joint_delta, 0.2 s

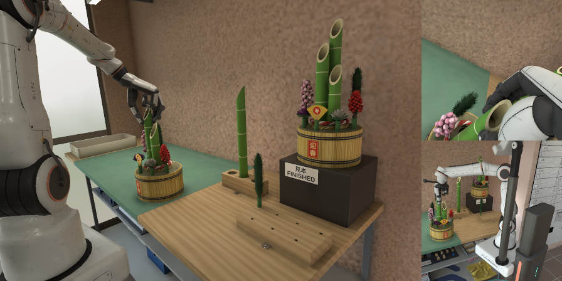R joints -38 3 101 -58 73 57, 562 258 322, 2 2 -100, 91 -42 2, 25, tips 22 44 176, 34 91 178, 8 90 177, -14 61 79, -31 60 72. Torso joints 496. Base. Camera -79 -586 461, 76 61 -23, 61 -79 -7

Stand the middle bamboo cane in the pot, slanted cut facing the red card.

R500500500500500500486t500511497i499493498m500494498r500500500l501500500 B500500500
